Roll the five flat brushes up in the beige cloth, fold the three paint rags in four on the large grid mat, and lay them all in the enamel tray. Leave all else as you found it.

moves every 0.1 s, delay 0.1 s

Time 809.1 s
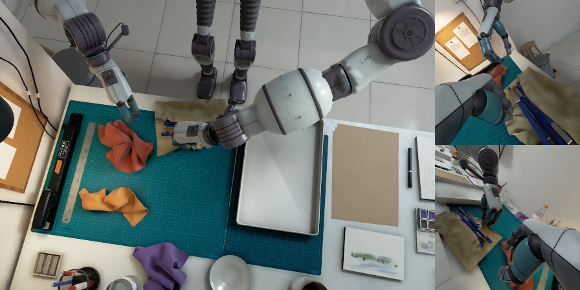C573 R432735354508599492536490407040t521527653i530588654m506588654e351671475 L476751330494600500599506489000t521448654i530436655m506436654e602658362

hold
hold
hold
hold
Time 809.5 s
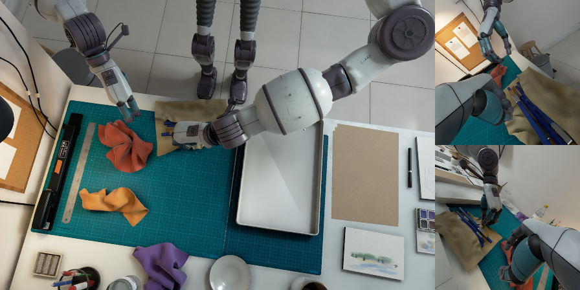C573 R432735354508599492536490407040t521527653i530588654m506588654e351671475 L476751330494600500599506489000t521448654i530436655m506436654e602658362

hold
hold
L500500493
L500500487500499500500
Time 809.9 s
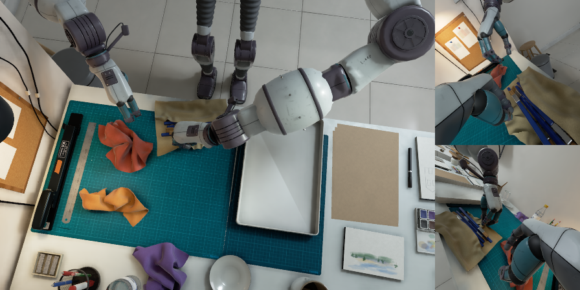C573 R432735354508599492536490407040t521527653i530588654m506588654e351671475 L476751329494600500599506488000t521448654i530436655m506436654e602658362

L500500483
L499500484e492499497
L499500484500499500500
L499500483
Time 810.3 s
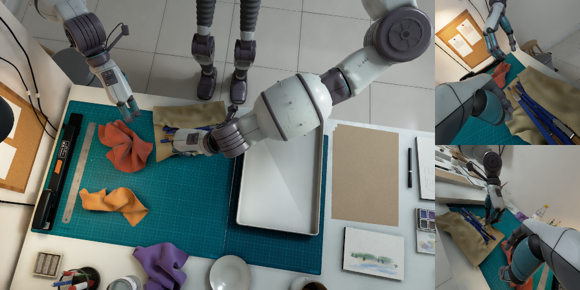C573 R432735354508599492536490407040t521527653i530588654m506588654e351671475 L475751323494600501599506489000t521448654i530436655m506436654e600659361

L500501484
L500500483499499500500
L500499483
L500500484500499500500
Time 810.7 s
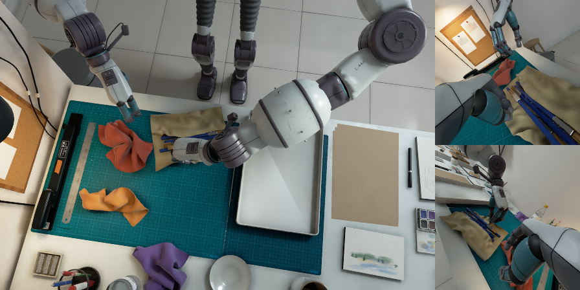C573 R432735354508599492536490407040t521527653i530588654m506588654e351671475 L475752317494600501599506491000t521448654i530436655m506436654e597659361

L500500484
L500500485500499499500
L500500490e495497497
L500500496499499500500e498497498
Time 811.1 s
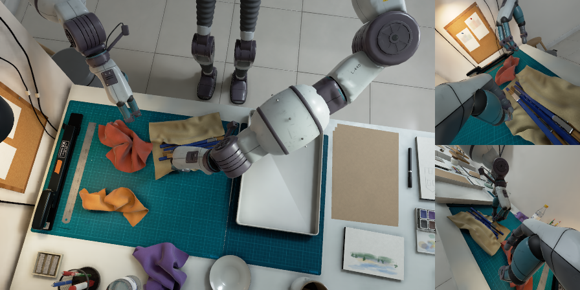C573 R432735354508599492536490407040t521527653i530588654m506588654e351671475 L475751310495600501600505492000t521448654i530436655m506436654e594660360

Le500498499
hold
hold
hold
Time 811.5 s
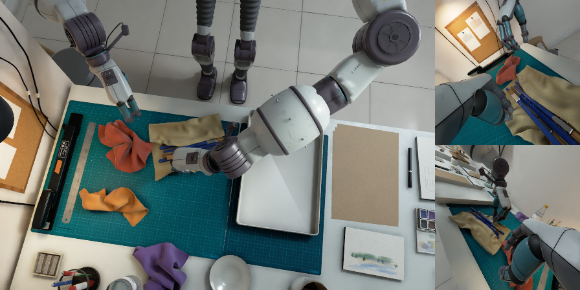C573 R432735354508599492536490407040t521527653i530588654m506588654e351671475 L475751309495600500600505492000t521448654i530436655m506436654e594659359

hold
hold
hold
hold
